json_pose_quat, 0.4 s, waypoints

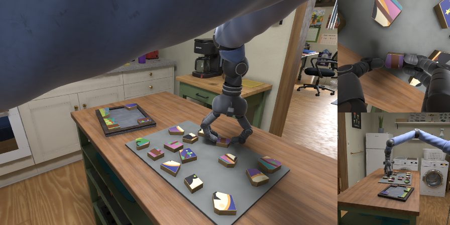R 821 -229 25, -1 2 -100, -53 85 2, 46, tips 0 -35 159, 15 33 160, -15 33 160. Base. Camera 259 -584 403, 60 70 -39, 76 -65 0
{"arm": {"position": [0.821, -0.229, 0.025], "rotation": [0.001, 0.277, -0.961, -0.013], "gripper": 0.046, "thumb": [0.000, -0.035, 0.159], "index": [0.015, 0.033, 0.160], "middle": [-0.015, 0.033, 0.160]}, "base": [0.000, 0.000, 0.000]}

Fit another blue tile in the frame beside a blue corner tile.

{"arm": {"position": [0.821, -0.228, 0.025], "gripper": 0.023, "thumb": [0.000, -0.030, 0.158], "index": [0.015, 0.027, 0.159], "middle": [-0.015, 0.028, 0.159]}}
